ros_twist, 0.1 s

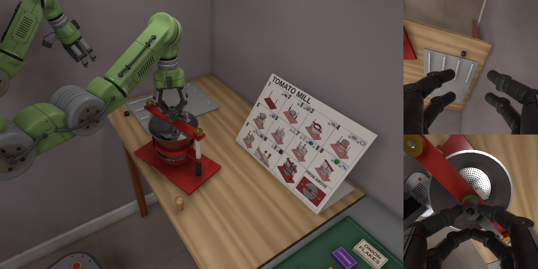R 573 -174 250, -3 -5 -100, 77 -64 0, 17, tips 18 -17 146, 18 17 146, -18 5 142, -18 -5 142. L 527 256 303, 31 -1 -95, 1 100 0, 43, tips 19 30 146, 18 -30 147, -18 -30 147, -18 30 147. Base. Camera 92 -759 794, 55 52 -65, 68 -73 0

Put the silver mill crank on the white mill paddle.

right_twist: {linear: {x: -0.002, y: 0.001, z: -0.016}, angular: {x: 0.00, y: 0.00, z: 0.00}}
right_gripper: {position: 0.002}
right_thumb: {thumb_x: 0.001, thumb_y: -0.010, thumb_z: 0.001}
right_index: {index_x: 0.000, index_y: 0.000, index_z: 0.000}
right_middle: {middle_x: 0.000, middle_y: 0.000, middle_z: 0.000}
right_ring: {ring_x: 0.000, ring_y: 0.000, ring_z: 0.000}
left_twist: {linear: {x: 0.000, y: 0.000, z: 0.000}, angular: {x: 0.00, y: 0.00, z: 0.00}}
left_gripper: {position: 0.044}
left_thumb: {thumb_x: 0.000, thumb_y: 0.000, thumb_z: 0.000}
left_index: {index_x: 0.000, index_y: 0.000, index_z: 0.000}
left_middle: {middle_x: 0.000, middle_y: 0.000, middle_z: 0.000}
left_ring: {ring_x: 0.000, ring_y: 0.000, ring_z: 0.000}
cmd_vel: {linear: {x: 0.000, y: 0.000}, angular: {z: 0.00}}
